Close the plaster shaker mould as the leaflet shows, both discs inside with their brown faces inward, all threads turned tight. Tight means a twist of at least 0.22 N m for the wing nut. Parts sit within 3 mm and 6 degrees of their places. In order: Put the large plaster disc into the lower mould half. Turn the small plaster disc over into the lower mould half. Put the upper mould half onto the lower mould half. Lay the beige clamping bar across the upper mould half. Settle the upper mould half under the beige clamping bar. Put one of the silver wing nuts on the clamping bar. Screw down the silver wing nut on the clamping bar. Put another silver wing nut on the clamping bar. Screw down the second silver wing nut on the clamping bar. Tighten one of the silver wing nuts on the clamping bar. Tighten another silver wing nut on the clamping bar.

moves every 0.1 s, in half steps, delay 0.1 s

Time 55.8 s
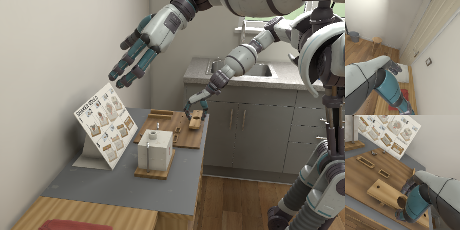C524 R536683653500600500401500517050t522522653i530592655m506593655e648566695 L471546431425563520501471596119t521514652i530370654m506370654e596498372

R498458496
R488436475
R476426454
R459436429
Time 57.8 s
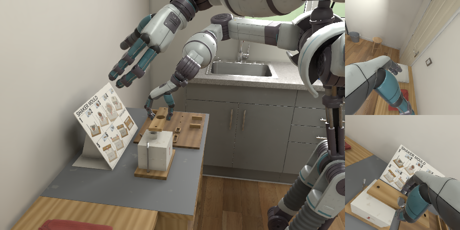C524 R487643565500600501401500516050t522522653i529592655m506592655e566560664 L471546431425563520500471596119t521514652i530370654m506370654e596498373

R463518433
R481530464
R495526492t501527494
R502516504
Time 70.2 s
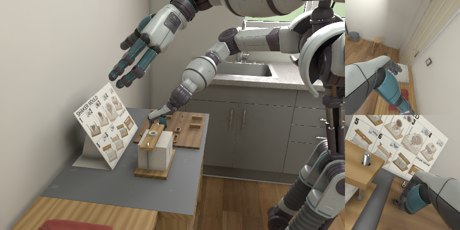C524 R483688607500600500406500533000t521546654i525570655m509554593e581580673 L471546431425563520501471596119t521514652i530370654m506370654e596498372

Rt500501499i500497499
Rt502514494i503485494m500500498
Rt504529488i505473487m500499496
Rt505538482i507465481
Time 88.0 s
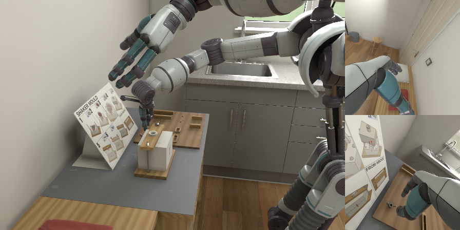C524 R469676611501600500518500598018t521531653i523585655m509554593e554588646 L470546431425563520501471596119t521514652i530370654m506370654e596498373

R500502500502500502500
hold
R500500500500500500500
hold
hold
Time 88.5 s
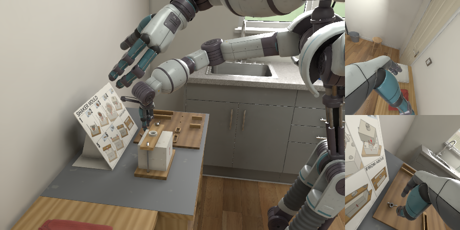C524 R469677611500600500518500598018t521531653i523585655m509554593e554588645 L471546430425563520501471596119t521514652i530370654m506370654e596498372

Re494488500
Re486464497
Re481448492
R498498498e479442490
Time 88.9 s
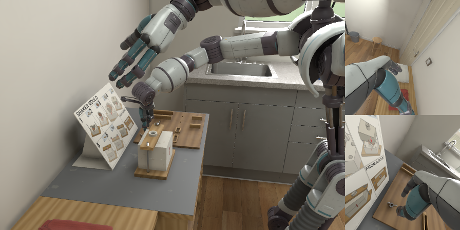C524 R469677611500600500518500598018t521531653i523585655m509554593e553585645 L471546431425563520501471596119t521514652i530370654m506370654e596498372

Re477442486
Re479442484
Re479440480
Re480442476
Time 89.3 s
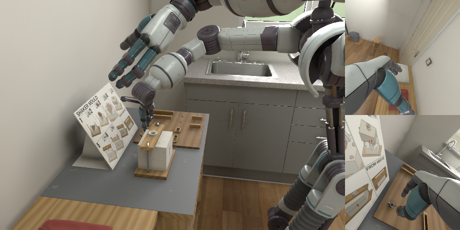C524 R469677611500600500518500598018t521531653i523585655m509554593e548572642 L471546431425563520501471596119t521514652i530370654m506370654e596498372

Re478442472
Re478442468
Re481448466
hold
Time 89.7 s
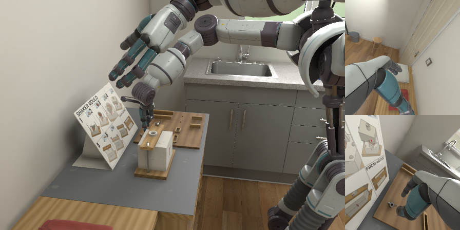C524 R469677611500600500518500598018t521531653i523585655m509554593e544560636 L471546431425563520500471596119t521514652i530370654m506370654e596498373

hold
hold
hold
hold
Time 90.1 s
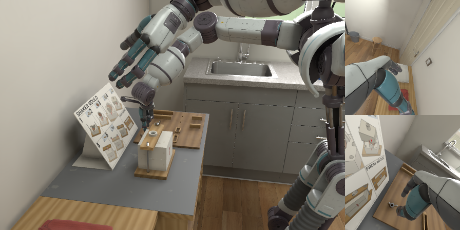C524 R469677611500600500518500598018t521531653i523585655m509554593e542557634 L471546431425563520501471596119t521514652i530370654m506370654e596498372

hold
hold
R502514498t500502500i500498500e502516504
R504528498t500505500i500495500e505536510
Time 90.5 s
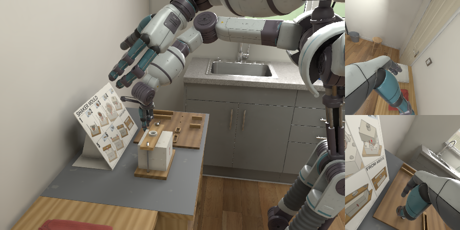C524 R469677611500600500518500598018t521531653i523585655m509554593e542556634 L471546430425563520501471596119t521514652i530370654m506370654e596498372

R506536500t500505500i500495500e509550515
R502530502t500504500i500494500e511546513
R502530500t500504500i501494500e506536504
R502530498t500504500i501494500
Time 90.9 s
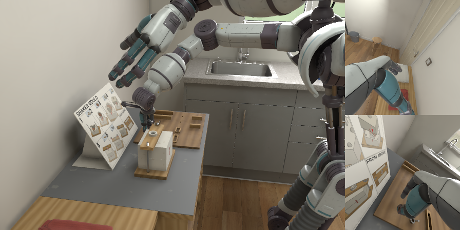C524 R470684611501600500518500598009t521537653i523578655m509554593e544566636 L471546431425563520501471596119t521514652i530370654m506370654e596498372

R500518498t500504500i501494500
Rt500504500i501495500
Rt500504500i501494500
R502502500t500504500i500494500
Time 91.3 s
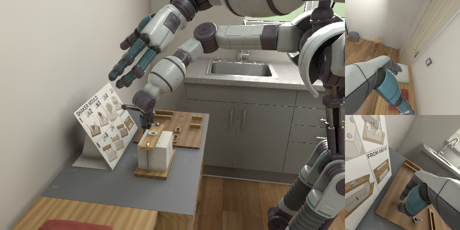C524 R470687611501600500518500598001t521542653i525571655m509554593e544569636 L471546430425563520501471596119t521514652i530370654m506370654e596498372

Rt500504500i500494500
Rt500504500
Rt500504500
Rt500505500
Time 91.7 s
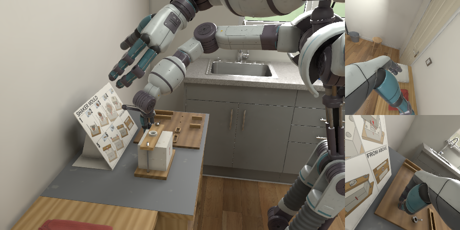C524 R470687611501600500518500598000t522546653i525565655m509554593e544569636 L471546431425563520501471596119t521514652i530370654m506370654e596498372

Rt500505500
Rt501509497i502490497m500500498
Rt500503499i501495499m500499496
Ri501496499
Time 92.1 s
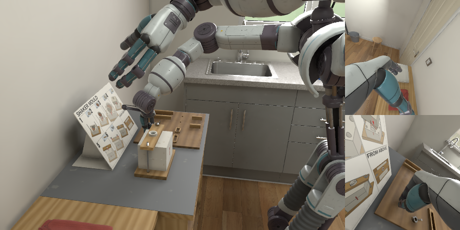C524 R470687611501600500518500598000t522549653i525565655m509554592e544569636 L471546431425563520501471596119t521514652i530370654m506370654e596498372

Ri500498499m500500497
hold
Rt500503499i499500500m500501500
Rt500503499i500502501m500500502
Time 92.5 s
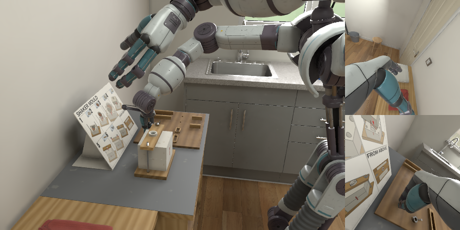C524 R470687611501600500518500598000t521547654i525563654m509554588e544569636 L471546431425563520501471596119t521514652i530370654m506370654e596498372

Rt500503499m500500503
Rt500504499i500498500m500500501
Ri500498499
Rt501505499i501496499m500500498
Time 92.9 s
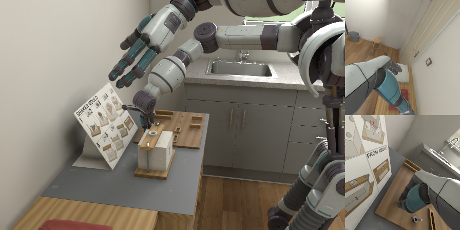C524 R470687611501600500518500598000t521548653i525565655m509554591e544569636 L471546431425563520501471596119t521514652i530370654m506370654e596498372

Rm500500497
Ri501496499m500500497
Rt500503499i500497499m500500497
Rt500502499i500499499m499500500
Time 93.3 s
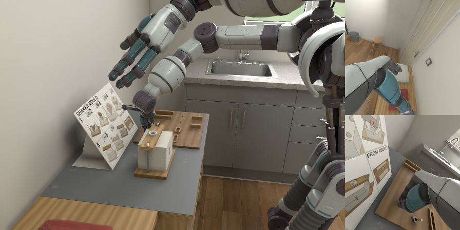C524 R470687611501600500518500598000t521549654i526565655m509554587e544569636 L471546431425563520501471596119t521514652i530370654m506370654e596498372

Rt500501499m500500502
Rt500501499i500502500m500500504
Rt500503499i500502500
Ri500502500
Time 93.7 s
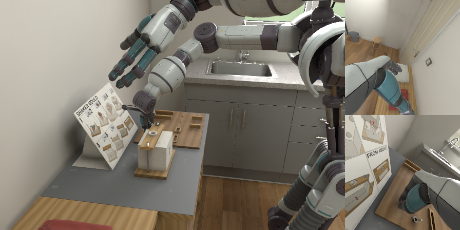C524 R470687611501600500518500598000t521546654i526563655m509554590e544569636 L471546431425563520501471596119t521514652i530370654m506370654e596498372

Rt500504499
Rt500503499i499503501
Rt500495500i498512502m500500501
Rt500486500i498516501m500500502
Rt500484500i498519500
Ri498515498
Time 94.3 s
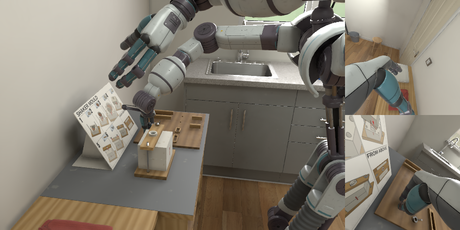C524 R470687611501600500518500598001t521541653i524572657m509554592e544569636 L471546431425563520501471596119t521514652i530370654m506370654e596498372

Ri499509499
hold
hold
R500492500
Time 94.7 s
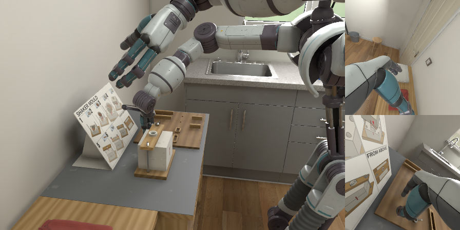C524 R470687611501600500518500598019t521531653i523586655m509554592e544569636 L471546431425563520501471596119t521514652i530370654m506370654e596498372

R500476500
R500462500
R500458500
R500462500t501501500
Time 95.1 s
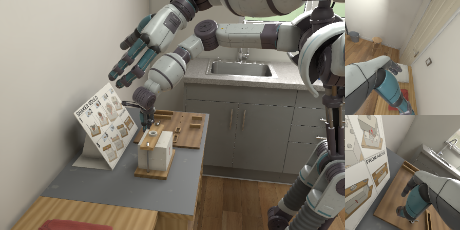C524 R470682611500600500518500598019t521530653i523586655m509554592e544566637 L471546431425563520501471596119t521514652i530370654m506370654e596498372

R500470500
R500480500
R500488500
hold
